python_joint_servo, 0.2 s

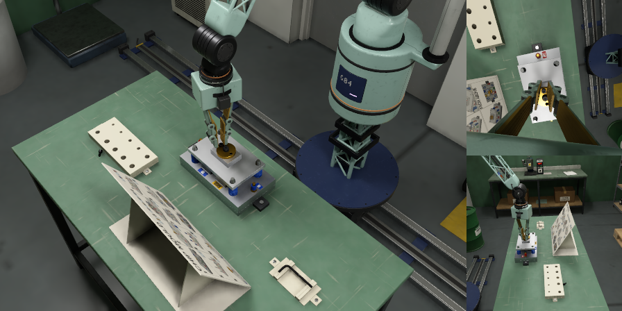R joints 3 38 109 0 33 107, 757 -34 153, 0 0 -100, -94 33 0, 17. Torso joints 167. Base. Camera 1390 741 1198, -44 -50 -75, -74 67 -1
arm.servo_j([0.046, 0.660, 1.904, 0.000, 0.579, 1.865])
arm.gripper.move(0.017)
torso.move(0.167)
base.move(0.000, 0.000, 0.000)

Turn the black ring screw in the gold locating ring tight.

arm.servo_j([0.047, 0.664, 1.893, -0.001, 0.586, 1.508])
